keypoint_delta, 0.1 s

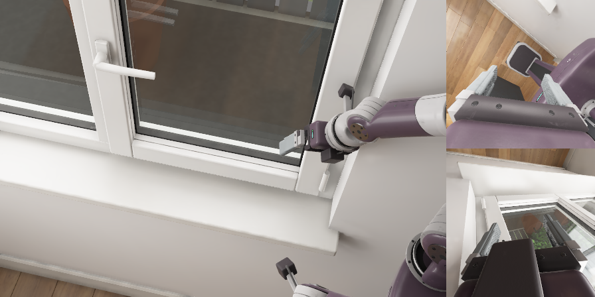R 215 1098 736, -35 89 30, -94 -32 -13, 94. L 191 1101 365, 13 97 21, 97 -18 19, 94. Camera 2231, 3 83 56, 100 -4 0

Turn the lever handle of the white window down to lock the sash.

R480489498490502487501493513 L500500500
